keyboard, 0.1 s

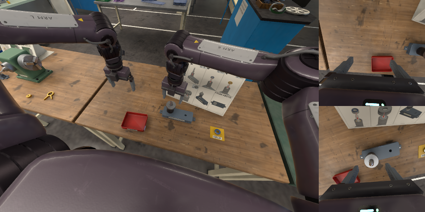R 70 463 359, 0 100 -1, 91 -1 -42, 80. L -196 431 419, 0 100 0, 96 0 -26, 110. Base. Camera 1477, 0 83 56, 100 0 0

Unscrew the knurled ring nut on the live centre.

R> a1 f3
